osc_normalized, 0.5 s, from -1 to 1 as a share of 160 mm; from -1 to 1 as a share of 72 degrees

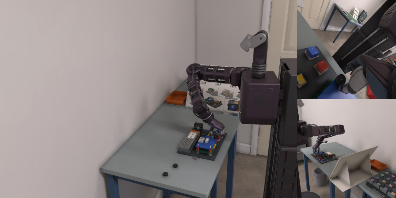R 224 -61 63, 1 0 -100, -100 1 -1, 21, tips 8 15 105, 13 60 105, 6 37 62, -8 34 55, -18 33 49. Base. Camera 288 1503 992, 17 -90 -41, -98 -17 -5

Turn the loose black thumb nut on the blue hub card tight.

[0.122, -0.085, 0.003, 0.000, 0.000, 0.000, 0.64, 0.009, 0.006, -0.006, 0.000, 0.000, 0.000, 0.000, 0.000, 0.000, 0.000, 0.000, 0.000, 0.000, 0.000, 0.000, 0.000, 0.000, 0.000]
